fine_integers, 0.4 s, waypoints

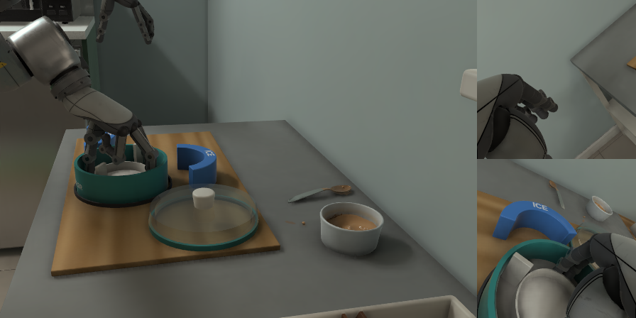R 582 -115 799, 1 3 -100, 92 -38 0, 92, tips 10 -5 134, 26 103 136, 8 104 135, -11 47 60. L 541 389 956, 0 0 -100, -100 0 0, 104, tips 9 10 133, 25 -112 135, 6 -113 135, -11 -113 131. Base. Camera 696 -894 1118, 11 93 -36, 99 -11 2
58179,-11544,79878,-25972,-17389,-353,9229,955,-475,13369,2590,10348,13631,818,10400,13506,-1114,4702,6008,54062,38903,95591,22202,-22190,-29,10370,876,1001,13306,2487,-11242,13486,649,-11263,13530,-1133,-11324,13129,0,0,0

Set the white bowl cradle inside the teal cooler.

58278,-11633,84248,-25956,-17388,-370,9397,916,-452,13367,2593,10163,13630,797,10836,13467,-1113,4605,6208,54041,38906,95613,22209,-22196,-32,10370,875,1001,13306,2487,-11242,13486,649,-11263,13530,-1133,-11324,13129,9,-5,-3
